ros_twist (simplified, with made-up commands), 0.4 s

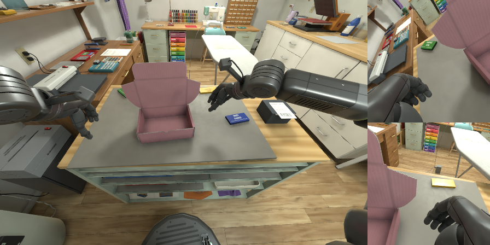R 525 -195 146, 10 44 -89, 95 -32 -5, 37, tips 15 21 124, 21 73 126, 4 73 125, -13 74 121, -28 76 109. L 459 238 153, 0 1 -100, -99 -11 0, 60, tips 15 -10 125, 21 -84 125, 5 -84 126, -13 -85 121, -27 -87 109. Base. Head -9 39. Camera 156 -14 468, 66 -12 -74, -16 -99 3

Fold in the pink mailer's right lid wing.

right_twist: {linear: {x: 0.063, y: -0.027, z: -0.008}, angular: {x: 0.58, y: -0.15, z: 0.35}}
right_gripper: {position: 0.038}
right_thumb: {thumb_x: 0.000, thumb_y: 0.000, thumb_z: 0.000}
right_index: {index_x: 0.000, index_y: 0.000, index_z: 0.000}
right_middle: {middle_x: 0.000, middle_y: 0.000, middle_z: 0.000}
right_ring: {ring_x: 0.000, ring_y: 0.000, ring_z: 0.000}
right_little: {little_x: 0.000, little_y: 0.000, little_z: 0.000}
left_twist: {linear: {x: 0.000, y: -0.001, z: 0.000}, angular: {x: 0.00, y: 0.00, z: 0.00}}
left_gripper: {position: 0.060}
left_thumb: {thumb_x: 0.000, thumb_y: 0.000, thumb_z: 0.000}
left_index: {index_x: 0.000, index_y: 0.000, index_z: 0.000}
left_middle: {middle_x: 0.000, middle_y: 0.000, middle_z: 0.000}
left_ring: {ring_x: 0.000, ring_y: 0.000, ring_z: 0.000}
left_little: {little_x: 0.000, little_y: 0.000, little_z: 0.000}
cmd_vel: {linear: {x: 0.000, y: 0.000}, angular: {z: 0.000}}
head: {pan: 0.00, tilt: 0.00}
